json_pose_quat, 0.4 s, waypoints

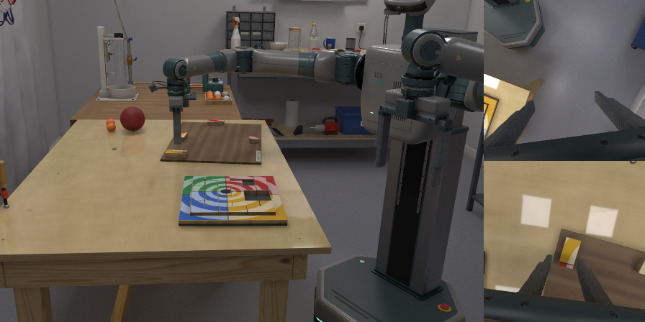R 630 -551 84, -1 1 -100, -51 -86 0, 53. L 603 426 259, 0 0 -100, 0 100 0, 128. Base. Camera 1484 1032 620, -56 -76 -33, -81 58 2
{"right": {"position": [0.630, -0.551, 0.084], "rotation": [0.001, -0.965, 0.262, 0.005], "gripper": 0.053}, "left": {"position": [0.603, 0.426, 0.259], "rotation": [0.001, 0.001, -1.000, 0.000], "gripper": 0.128}, "base": [0.000, 0.000, 0.000]}

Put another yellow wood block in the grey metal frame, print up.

{"right": {"position": [0.630, -0.566, 0.071], "rotation": [0.001, -0.947, 0.321, 0.002]}, "left": {"rotation": [0.000, 0.000, -1.000, 0.000]}, "base": [0.000, 0.000, 0.001]}
